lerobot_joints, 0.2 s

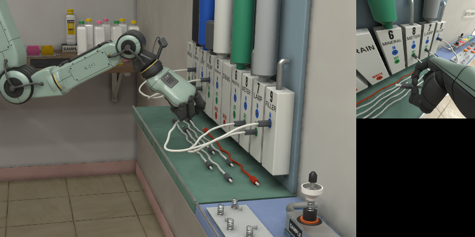R joints 26 13 105 4 -78 44, 645 -206 118, 35 36 -87, 54 -83 -13, 0, tips 23 40 129, 30 58 129, 8 54 76, -13 52 67. Torso joints 690. Camera 163 -1747 552, 27 93 -26, 96 -28 2
{"j1.pos": 25.6, "j2.pos": 13.0, "j3.pos": 105.0, "j4.pos": 3.8, "j5.pos": -78.5, "j6.pos": 43.9, "grip.pos": 0, "thumb_x.pos": 22.8, "thumb_y.pos": 40.5, "thumb_z.pos": 128.9, "index_x.pos": 30.5, "index_y.pos": 57.8, "index_z.pos": 129.5, "middle_x.pos": 8.3, "middle_y.pos": 53.8, "middle_z.pos": 76.1, "ring_x.pos": -13.5, "ring_y.pos": 51.9, "ring_z.pos": 67.5, "t1.pos": 689.5}

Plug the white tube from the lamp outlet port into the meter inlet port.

{"j1.pos": 23.8, "j2.pos": 17.6, "j3.pos": 102.4, "j4.pos": -6.5, "j5.pos": -82.8, "j6.pos": 56.3, "grip.pos": 0, "thumb_x.pos": 23.3, "thumb_y.pos": 48.6, "thumb_z.pos": 125.3, "index_x.pos": 26.8, "index_y.pos": 52.6, "index_z.pos": 126.4, "middle_x.pos": 8.3, "middle_y.pos": 54.0, "middle_z.pos": 76.4, "ring_x.pos": -13.5, "ring_y.pos": 51.9, "ring_z.pos": 67.1, "t1.pos": 689.5}
